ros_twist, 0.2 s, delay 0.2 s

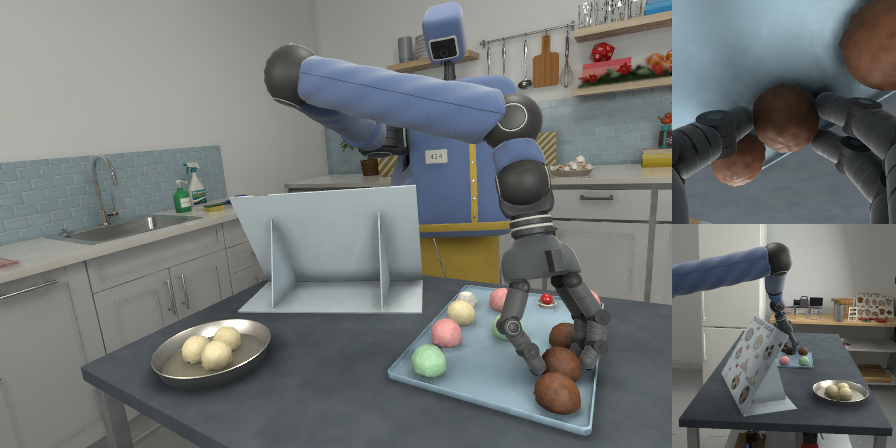R 836 118 33, 33 13 -94, -34 94 1, 44, tips 0 -34 176, 15 32 178, -15 32 178. Camera 1425 -34 371, -94 -26 -20, -25 96 -9

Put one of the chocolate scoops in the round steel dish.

twist: {linear: {x: -0.003, y: -0.037, z: 0.057}, angular: {x: 0.00, y: 0.00, z: 0.00}}
gripper: {position: 0.027}
thumb: {thumb_x: 0.000, thumb_y: 0.005, thumb_z: -0.001}
index: {index_x: 0.000, index_y: -0.006, index_z: -0.002}
middle: {middle_x: 0.000, middle_y: -0.005, middle_z: -0.001}
